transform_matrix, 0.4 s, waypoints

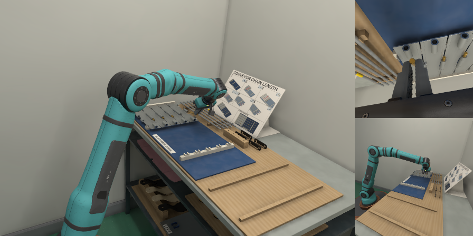R 597 645 107, -24 56 -79, -92 -40 0, 7. Camera 266 -774 705, 14 90 -40, 99 -13 7
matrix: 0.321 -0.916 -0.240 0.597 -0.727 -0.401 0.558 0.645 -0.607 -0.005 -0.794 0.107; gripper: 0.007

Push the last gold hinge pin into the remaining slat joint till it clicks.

matrix: 0.256 -0.919 -0.300 0.568 -0.585 -0.394 0.709 0.674 -0.770 -0.006 -0.638 0.054; gripper: 0.000
